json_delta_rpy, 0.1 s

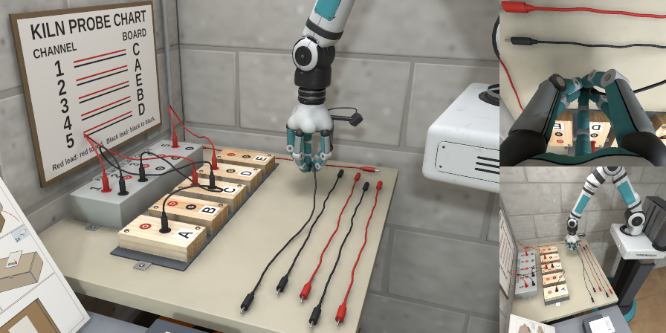R 467 -68 59, 0 -1 -100, 64 76 0, 8, tips 0 -12 146, 13 -8 143, 7 13 145, -5 9 146, -12 -3 143. Base. Camera 34 858 468, 50 -78 -38, -84 -54 0

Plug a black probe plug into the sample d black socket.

{"arm": {"position": {"x": 6.6, "y": 3.6, "z": 0.6}, "rotation": {"roll": 0.3, "pitch": 0.1, "yaw": 7.5}, "grip": 0.00, "thumb": {"thumb_x": 0.0, "thumb_y": 1.0, "thumb_z": 0.0}, "index": {"index_x": -1.0, "index_y": 1.1, "index_z": 0.0}, "ring": {"ring_x": 1.1, "ring_y": -1.0, "ring_z": 0.0}, "little": {"little_x": 1.0, "little_y": 1.0, "little_z": 0.0}}}
